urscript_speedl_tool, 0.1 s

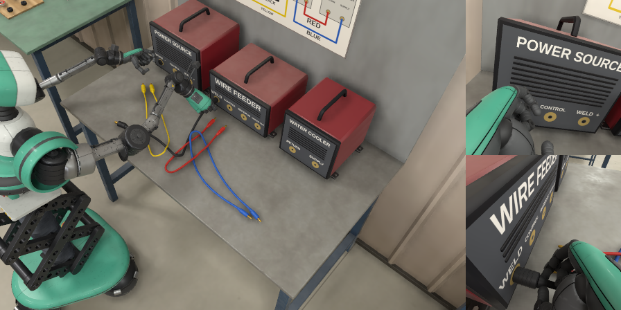R -72 1354 1314, 27 86 43, 72 11 -68, 2, tips 15 33 107, 18 56 110, 6 45 63, -10 43 56, -22 41 51. L -328 1282 1479, 77 58 -27, -44 16 -89, 25, tips 16 -19 107, 17 -74 108, 6 -44 75, -10 -40 66, -22 -39 60. Base. Camera 1398, 1 79 61, 100 -2 0

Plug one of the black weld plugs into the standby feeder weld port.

speedl(in_tool([-0.015, -0.001, -0.007, 0.00, 0.00, 0.00]), a=5) # right
rq_move(255) # right
set_thumb([0.000, 0.000, 0.000]) # right
set_index([0.000, 0.000, 0.000]) # right
set_middle([0.000, 0.000, 0.000]) # right
set_ring([0.000, 0.000, 0.000]) # right
set_little([0.000, 0.000, 0.000]) # right
speedl(in_tool([0.000, 0.000, 0.000, 0.00, 0.00, 0.00]), a=5) # left
rq_move(190) # left
set_thumb([0.000, 0.000, 0.000]) # left
set_index([0.000, 0.000, 0.000]) # left
set_middle([0.000, 0.000, 0.000]) # left
set_ring([0.000, 0.000, 0.000]) # left
set_little([0.000, 0.000, 0.000]) # left
set_base([0.004, 0.000, 0.00])
